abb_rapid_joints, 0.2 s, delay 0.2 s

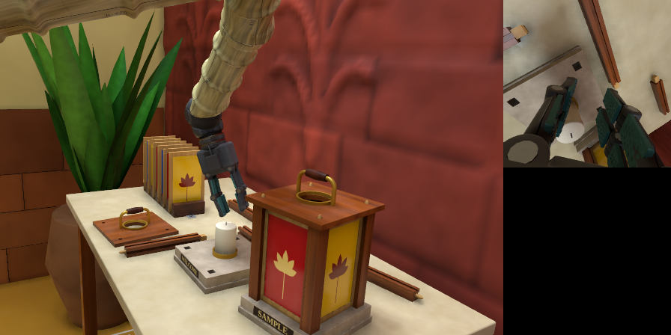R joints 108 18 52 107 84 72 40, 707 -38 890, 21 -31 -93, 69 -62 37, 39. Torso joints 688. Base. Camera 223 -915 1233, 50 83 -24, 86 -51 5
MoveAbsJ [108.5,17.7,52.1,107.2,83.6,72.0,40.5], vmax, fine, tool0;
g_MoveTo 38.7;
Set_torso [688.3];
Set_base [0.0,0.0,0.0];

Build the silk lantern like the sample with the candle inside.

MoveAbsJ [105.9,10.6,51.8,96.2,91.7,78.7,20.9], vmax, fine, tool0;
Set_base [0.1,0.0,0.0];
